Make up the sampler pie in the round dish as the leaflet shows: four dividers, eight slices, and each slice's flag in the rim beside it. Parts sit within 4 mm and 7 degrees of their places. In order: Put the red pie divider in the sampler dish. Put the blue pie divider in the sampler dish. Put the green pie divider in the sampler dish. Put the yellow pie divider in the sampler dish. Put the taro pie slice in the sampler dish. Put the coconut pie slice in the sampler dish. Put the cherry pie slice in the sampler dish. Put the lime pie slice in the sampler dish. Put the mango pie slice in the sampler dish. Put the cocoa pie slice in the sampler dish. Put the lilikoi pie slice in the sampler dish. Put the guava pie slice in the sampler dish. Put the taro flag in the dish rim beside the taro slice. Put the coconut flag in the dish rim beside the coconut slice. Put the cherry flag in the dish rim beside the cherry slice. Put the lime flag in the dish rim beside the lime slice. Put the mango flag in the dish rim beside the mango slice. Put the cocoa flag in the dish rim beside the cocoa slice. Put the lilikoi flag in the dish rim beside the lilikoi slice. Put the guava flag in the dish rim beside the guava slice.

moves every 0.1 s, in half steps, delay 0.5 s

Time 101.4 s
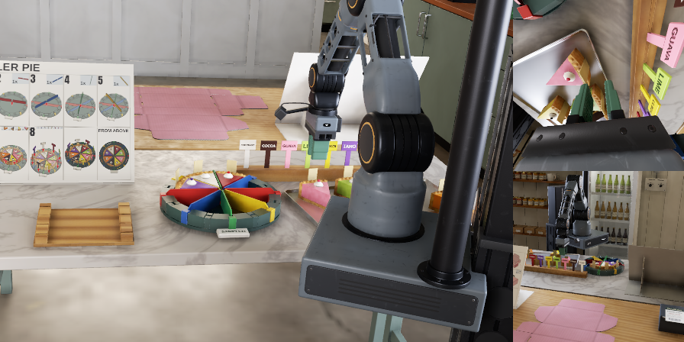C521 R547655691499600500480500598022e560546632

hold
R500500500500500500500
hold
hold
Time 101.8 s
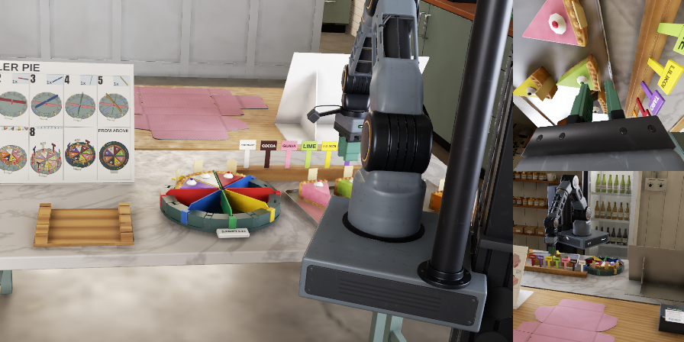C521 R566655693499600500467500595022e569546633

hold
R498510499
R498520499
R499530502
R499532502500500500492
R500528500
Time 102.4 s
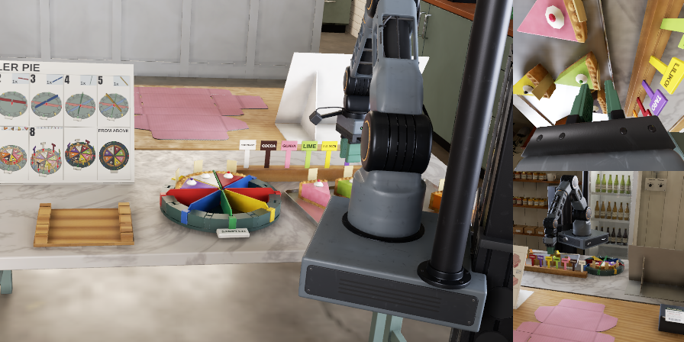C521 R567656694500600500466500594022e569547634

R500520500500500500478
hold
R500504500
hold
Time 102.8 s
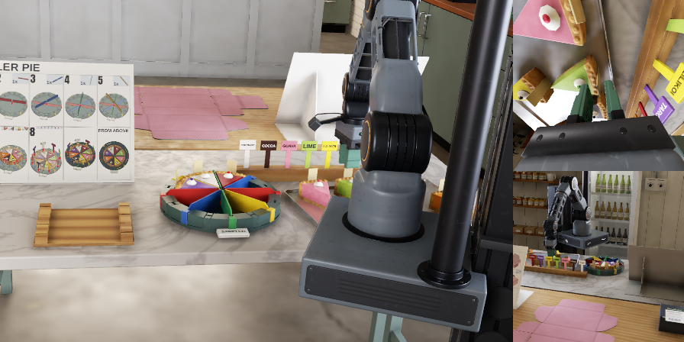C521 R567661694500600500466500594022e569549636

R500498500
R500484500
R500464500
R500430500
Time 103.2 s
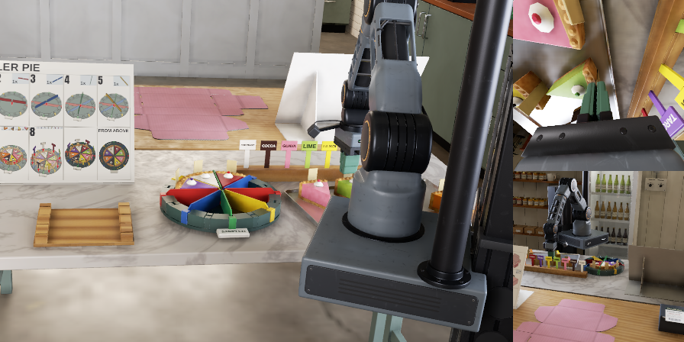C521 R567664694500600500466500594002e569551639

R496404499500502500500
R478412493500514500500
R456438483500530500500
R422468472500552500500
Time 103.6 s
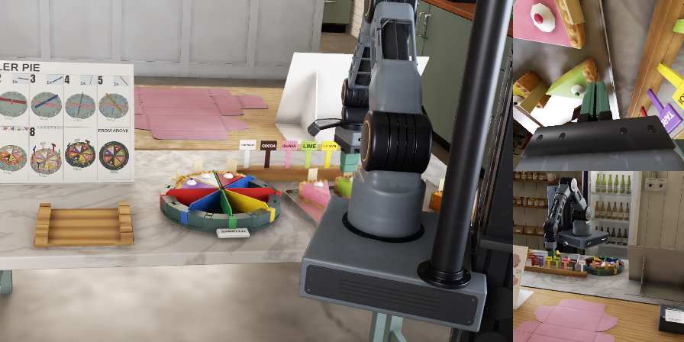C521 R567662694500600500466500594001e569551638

R392488460500572500500
R377498454500584500500
R374502455500586500500
R372502454499586502500
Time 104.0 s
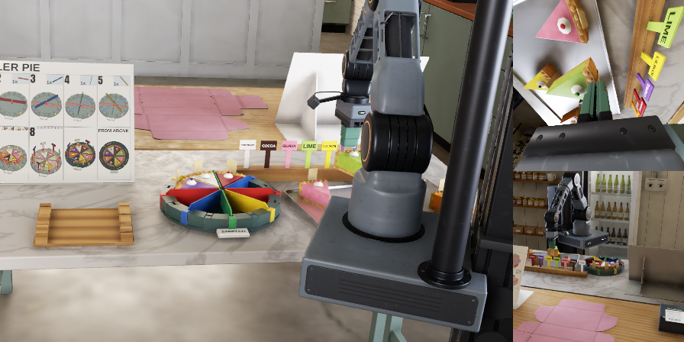C521 R564645693500600500473500596001e568543629

R375508453499582502500
R395526459499572502500
R420544468499556502500
R450542481499534502500
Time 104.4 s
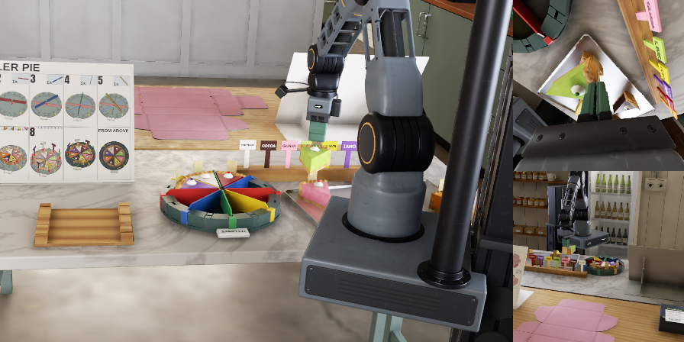C521 R542643684500600501526499596001e561539622

R472528491500516500500
R491512496500506500500
R498504499
hold
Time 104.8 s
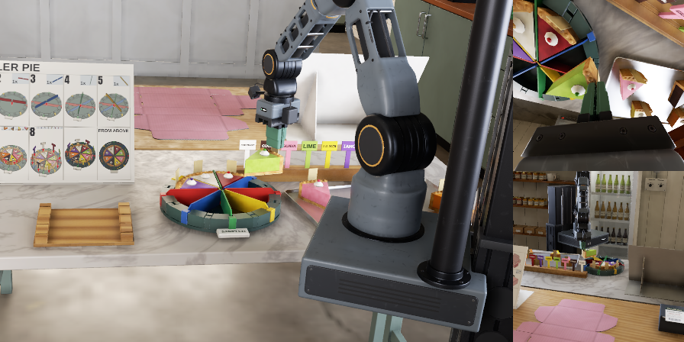C521 R520645676500600500570500571001e550540620

hold
hold
R499502502
R499506502
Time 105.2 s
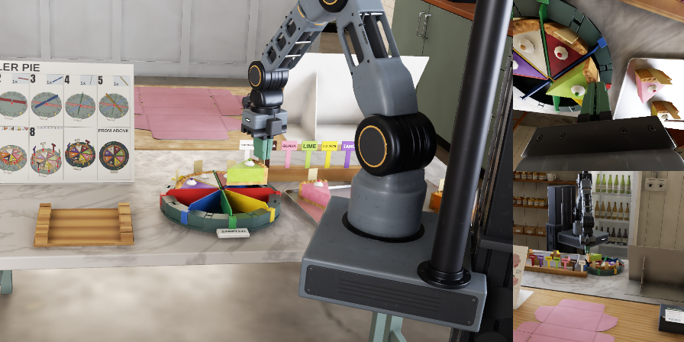C521 R512651673500600500582500558001e545543622

R500512500
R500520500
R500528500
R500532500
R501532498
R499528497
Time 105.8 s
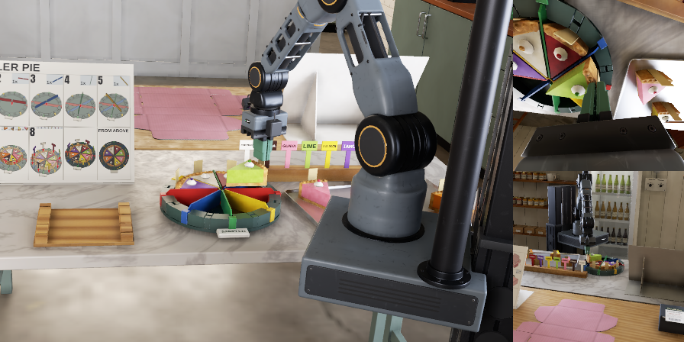C521 R512652674500600500581500558001e545544623

R498522499
R498516499500500500515
hold
R498502499
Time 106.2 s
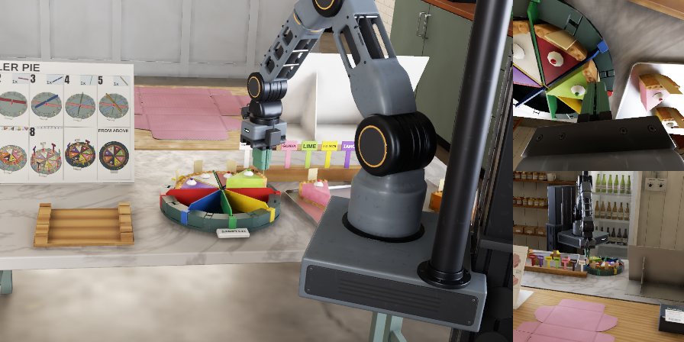C521 R512659674500600500581500558001e543546626

hold
hold
hold
R500498500
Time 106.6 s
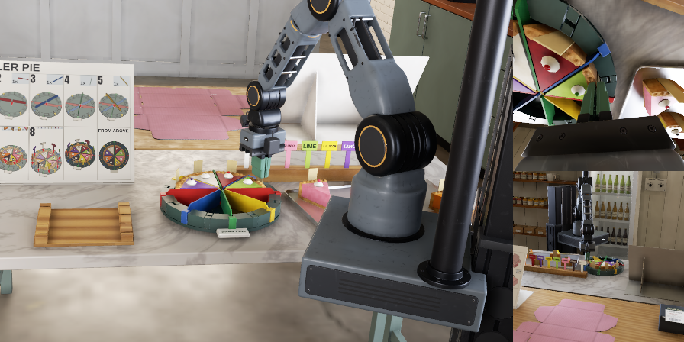C521 R512663673500600500581500558001e542549628

R500484500
R502470501
R504462501500502500500
R509462501500504500500
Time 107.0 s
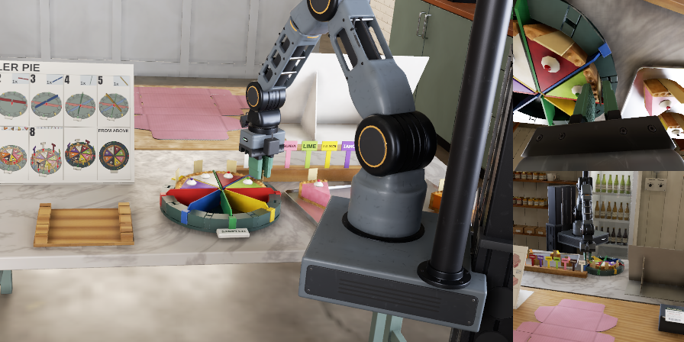C521 R512663673500600500581500558016e542549628

R529474503500514500500
R557490504500526500506
R588500508500540500500
R609500510500550500500
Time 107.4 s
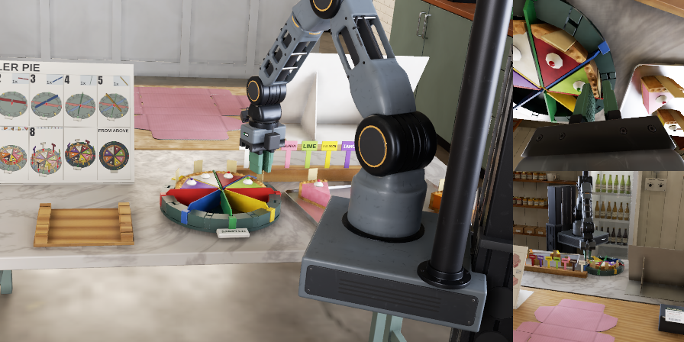C521 R512659673500600500581500558016e543547627

R622498511500556500500
R625500511500558500500
R626500512500560500500
R626500512498558499500
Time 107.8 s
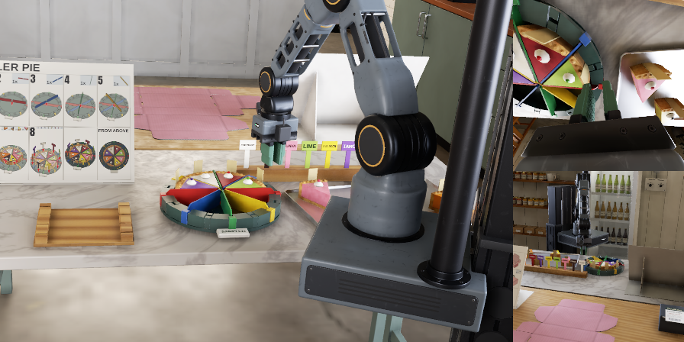C521 R519655674500600500587500549016e547544624

R629500511499558497500
R628500510501558498500
R628500510501560498500
R629500511498560499500
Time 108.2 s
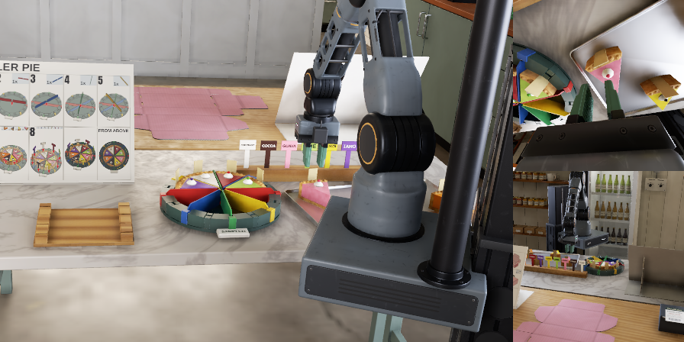C521 R546655676499600500600501507022e559541624

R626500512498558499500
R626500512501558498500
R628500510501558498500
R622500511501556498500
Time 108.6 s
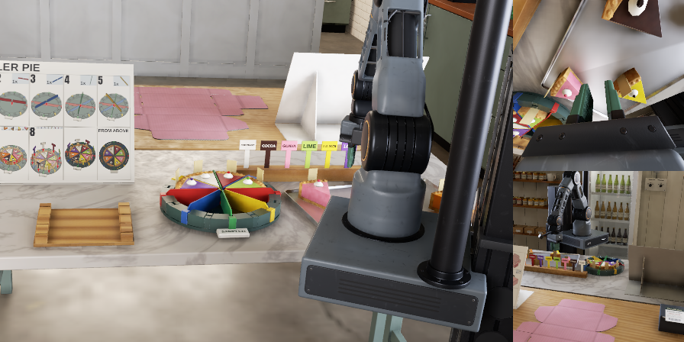C521 R570655678499600500595501469022e570540625

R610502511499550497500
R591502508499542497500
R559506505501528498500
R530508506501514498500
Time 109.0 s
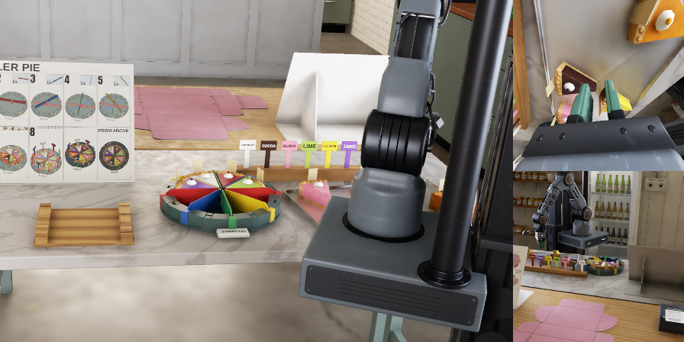C521 R600655681499600500569501428022e582542626

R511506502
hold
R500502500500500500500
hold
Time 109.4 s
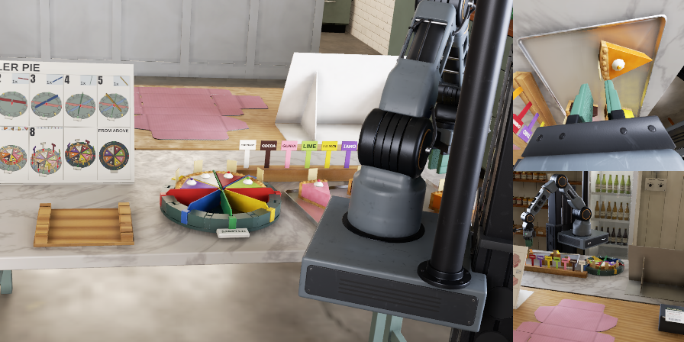C521 R622655683500600500541500409022e593547628

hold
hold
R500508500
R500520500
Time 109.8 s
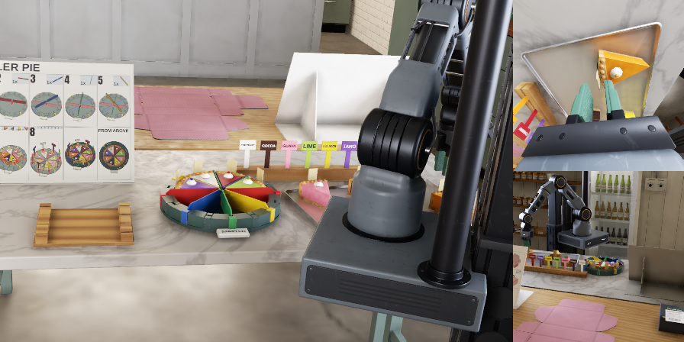C521 R624656683500600500538500407022e595548629

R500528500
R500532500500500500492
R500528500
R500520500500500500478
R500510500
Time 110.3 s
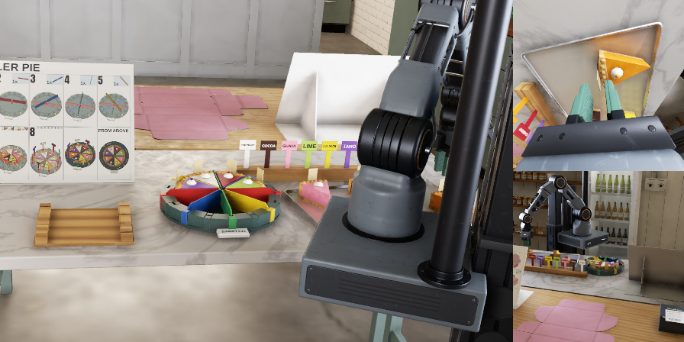C521 R624657683500600500537500407022e595549630

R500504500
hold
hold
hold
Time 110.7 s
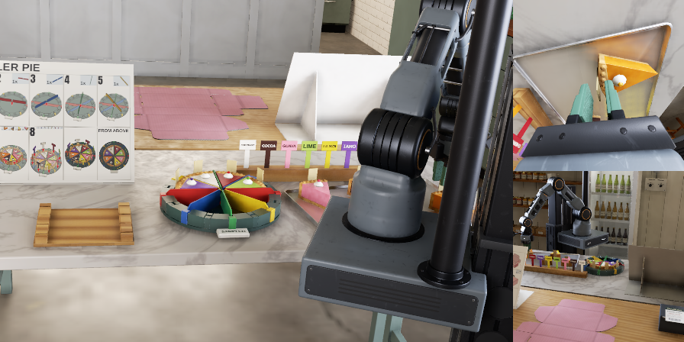C521 R624663683500600500537500407022e597552632

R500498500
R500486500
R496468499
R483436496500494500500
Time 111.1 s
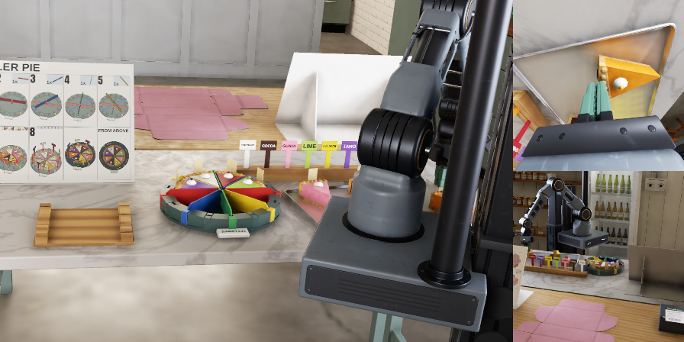C521 R624664683500600500537500407002e597553633

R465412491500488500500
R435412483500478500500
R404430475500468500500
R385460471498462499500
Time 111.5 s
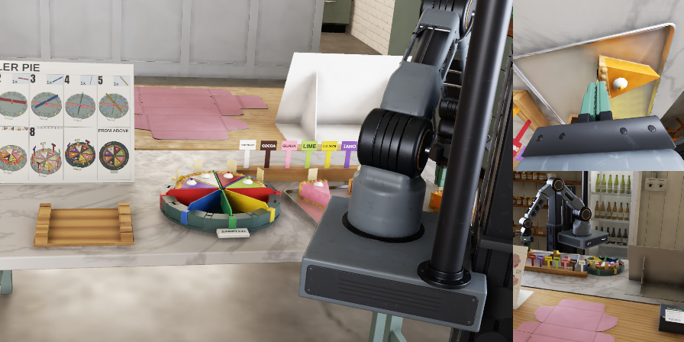C521 R624664683500600500537500407001e597552633

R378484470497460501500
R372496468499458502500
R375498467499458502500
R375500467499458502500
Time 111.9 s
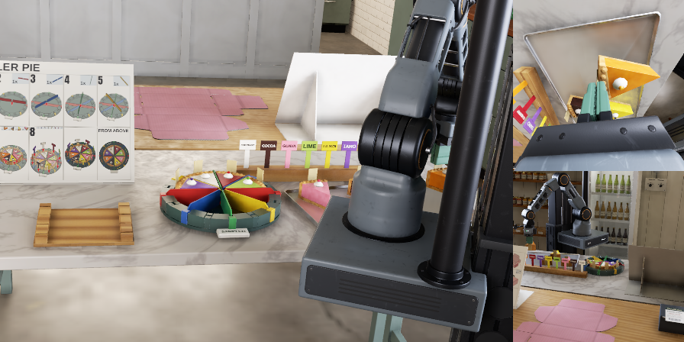C521 R619650682500600501543501410001e590543624

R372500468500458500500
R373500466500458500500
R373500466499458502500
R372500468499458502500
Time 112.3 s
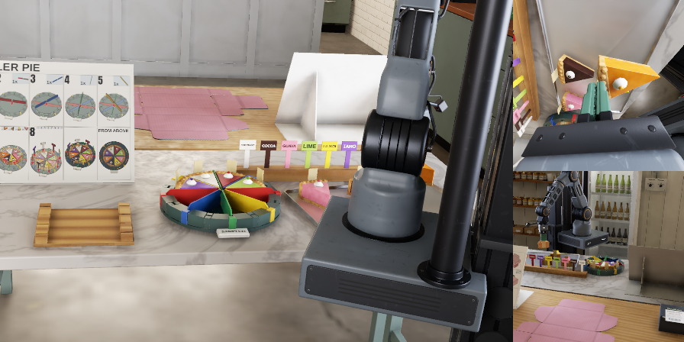C521 R591642675500600500569500428001e577535614

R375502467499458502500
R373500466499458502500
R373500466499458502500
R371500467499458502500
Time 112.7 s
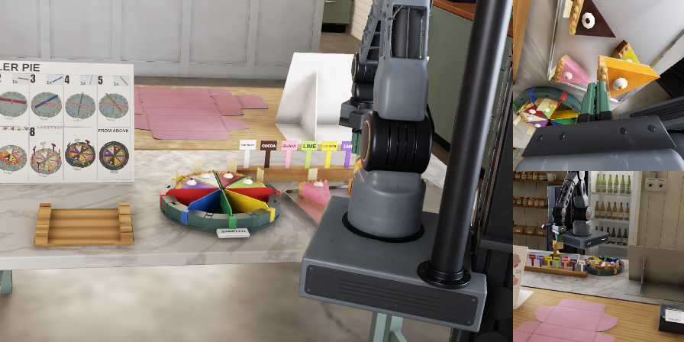C521 R565642668501600500588500452001e569533609

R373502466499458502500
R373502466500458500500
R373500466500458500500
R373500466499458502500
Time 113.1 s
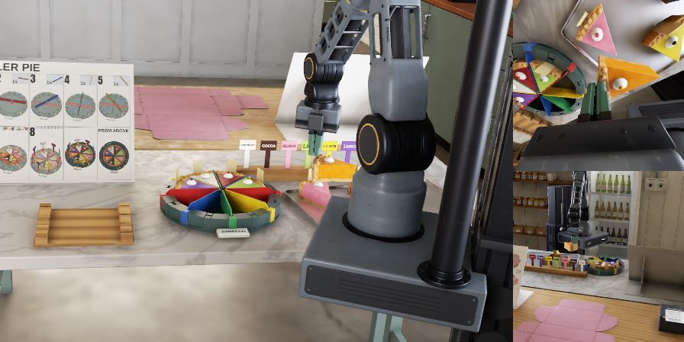C521 R539642661500600500598500481001e561533606

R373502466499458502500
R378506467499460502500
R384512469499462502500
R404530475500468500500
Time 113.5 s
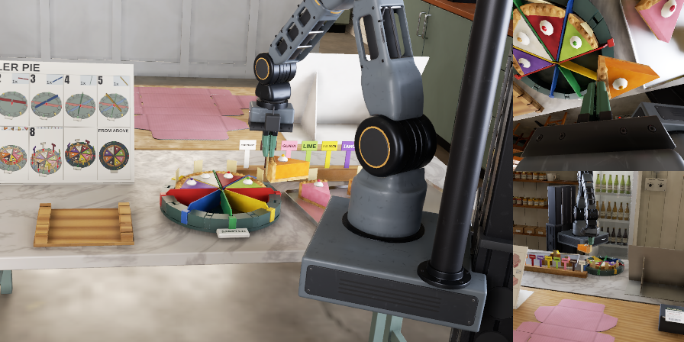C521 R512643654500600500599500512001e551535607

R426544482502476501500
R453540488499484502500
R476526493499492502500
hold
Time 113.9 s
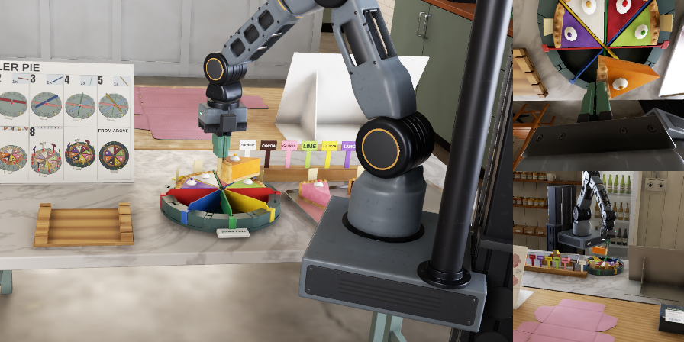C521 R486643647500600500591500541001e538540608

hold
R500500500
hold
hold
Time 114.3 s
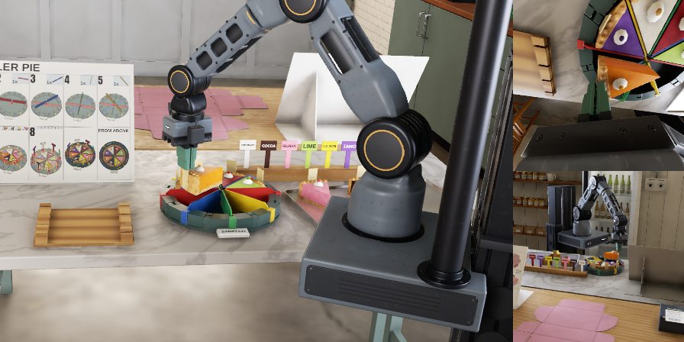C521 R470649643500600500583500556001e526547610

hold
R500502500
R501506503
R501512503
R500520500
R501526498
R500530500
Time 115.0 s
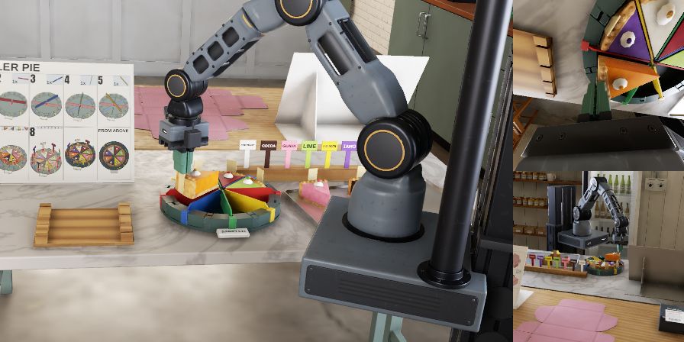C521 R469651642500600499582501558001e525548610

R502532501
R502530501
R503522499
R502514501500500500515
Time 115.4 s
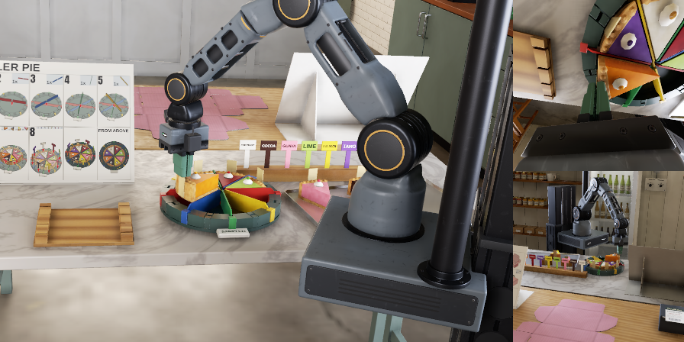C521 R469654642500600499582501558001e524550611

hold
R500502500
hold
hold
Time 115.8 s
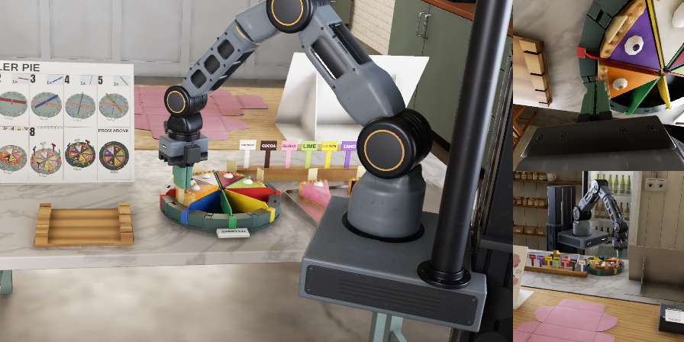C521 R469661643500600499582501558001e521553613

hold
R500498500
R500484500
R502470501
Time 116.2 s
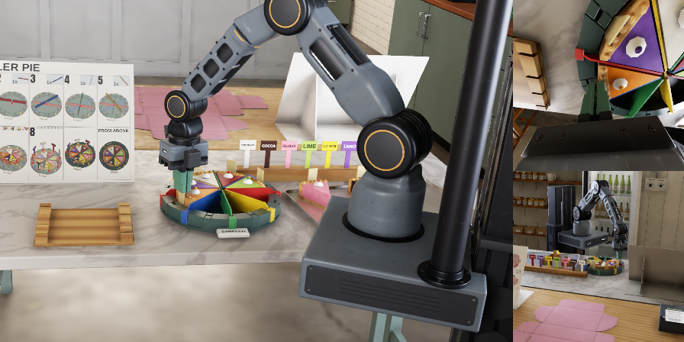C521 R469663643500600499582501558005e521554613

R507462504500502500500
R516462508500508500500
R540476519500520500500
R566492534500532500506
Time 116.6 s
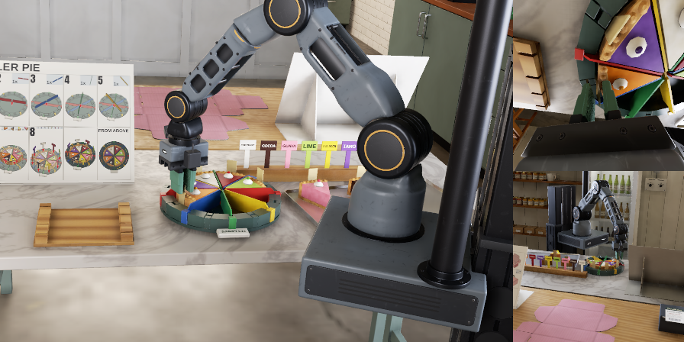C521 R469663643500600499582501558016e521554613

R590500548500544500500
R608500555500552500500
R615498558500556500500
R617498559501558498500
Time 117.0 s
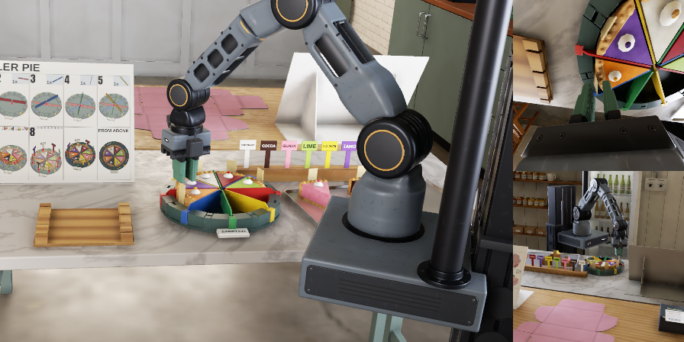C521 R471656643500600499583501556016e524550612

R617500559499556497500
R617500559501556498500
R619500560501558498500
R615500558501556498500
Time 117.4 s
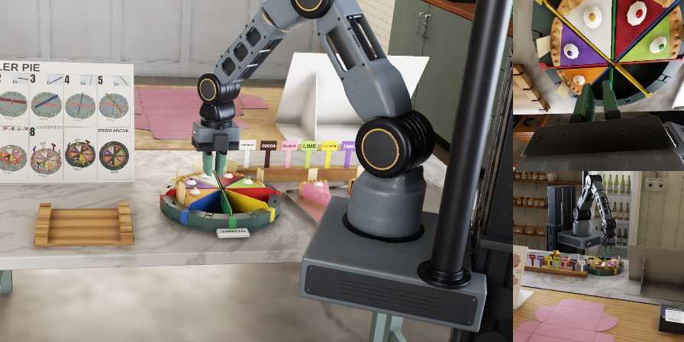C521 R488655653499600499596501528019e534545615

R616500560500556500500
R617500559500556500500
R617500559499556497500
R617500559499556497500
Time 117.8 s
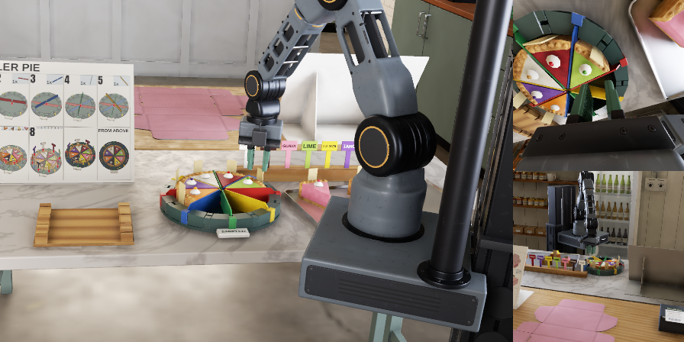C521 R513655665499600500599501486022e546542620

R614500559501556498500
R614502559501556498500
R603500551501550498500
R585502542501542498500
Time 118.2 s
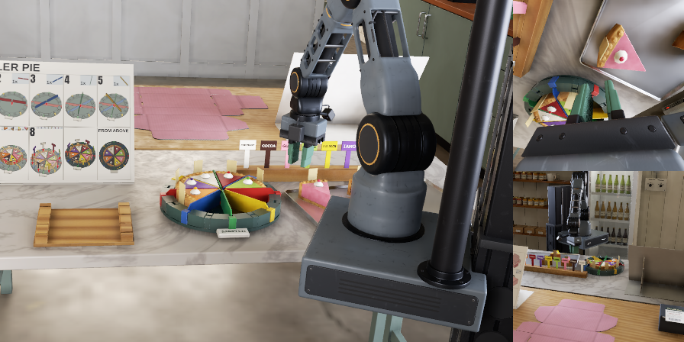C521 R538655677498600500585501447022e557542625

R556506528501526498500
R528510516501512498500
hold
R502502504
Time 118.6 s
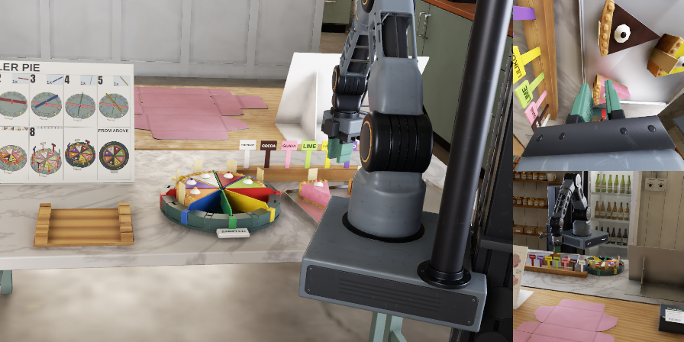C521 R563655689499600500556500417022e567545631

R499500502500500500500
R500500500
hold
hold
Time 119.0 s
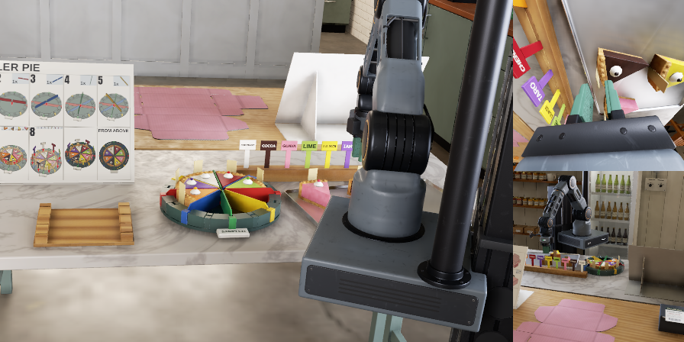C521 R575655695499600500538500407022e573548635

R500510500
R500520500
R500528500
R500532500500500500492
R500530500
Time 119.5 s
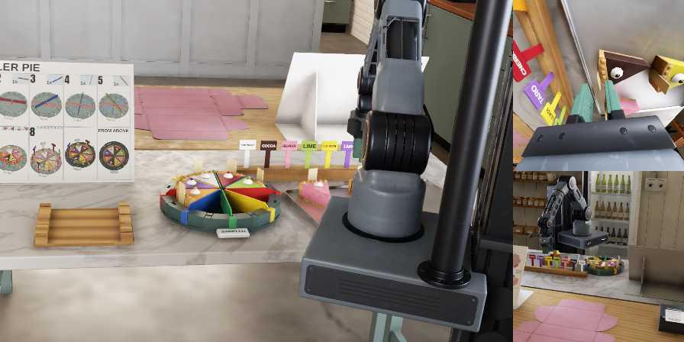C521 R576656696500600500537500407022e573548635

R498522499500500500478
R498510499
hold
R500500500
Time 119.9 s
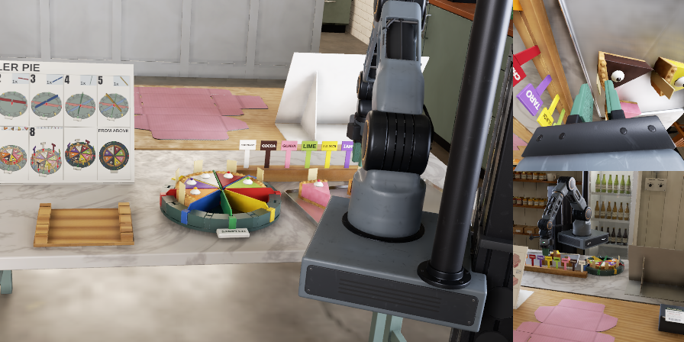C521 R576660696500600500537500407022e573550637

R500498500
R500486500
R497466498500498500500
R485438490500486500500
